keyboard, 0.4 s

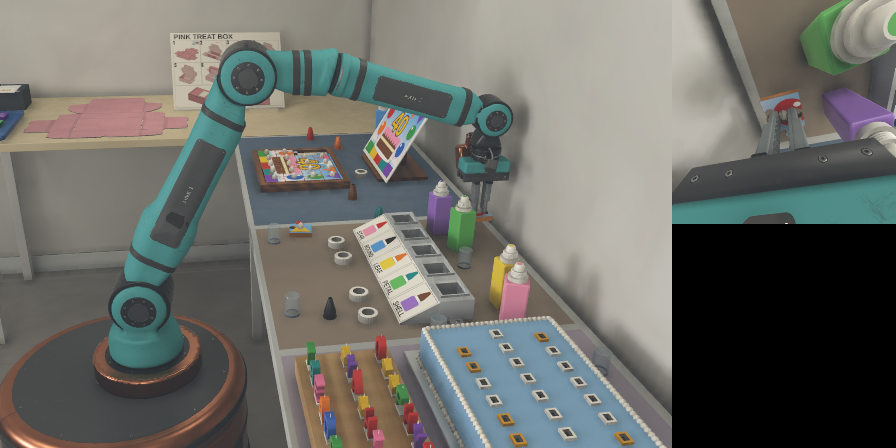R 357 639 1525, 0 100 0, -98 0 -19, 12. Base. Camera 710, 1 41 91, 100 -2 0

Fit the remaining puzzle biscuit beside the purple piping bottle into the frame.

> a36 r71 w26 e12 x2
